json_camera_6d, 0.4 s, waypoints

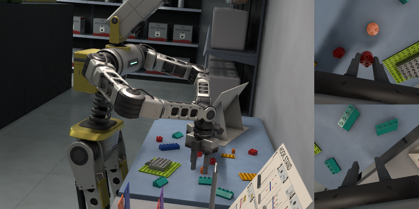R 151 230 1541, -7 97 24, 78 20 -59, 39. L 176 198 1813, -6 97 24, -94 2 -35, 30. Base. Camera 675, 7 -97 -23
{"right": {"position": [0.151, 0.230, 1.541], "rotation": [0.619, -0.141, 0.773, 0.782, 0.203, -0.590], "gripper": 0.039}, "left": {"position": [0.176, 0.198, 1.813], "rotation": [0.340, 0.244, -0.908, -0.938, 0.022, -0.346], "gripper": 0.030}, "base": [0.000, 0.000, 0.000]}

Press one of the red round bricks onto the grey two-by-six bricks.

{"right": {"position": [0.151, 0.230, 1.541], "rotation": [0.619, -0.141, 0.773, 0.782, 0.203, -0.590], "gripper": 0.039}, "left": {"position": [0.053, 0.198, 1.759], "rotation": [0.174, 0.247, -0.953, -0.982, -0.025, -0.185], "gripper": 0.020}, "base": [0.000, 0.000, 0.000]}
